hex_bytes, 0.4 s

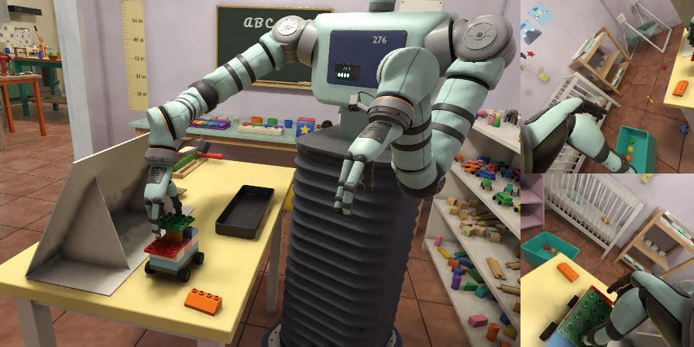R -169 335 625, 19 97 11, -30 17 -94, 46, tips 12 -2 104, 12 79 105, 5 37 62. L 154 196 472, 0 100 0, 61 0 79, 81, tips 13 10 103, 18 -89 104, 3 -90 105. Base. Camera 457, 2 33 94, 100 -5 0

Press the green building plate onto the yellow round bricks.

81A7E67528008008006FF801831807800800800800800800800800800800800800000800800800800800800800800800800800800
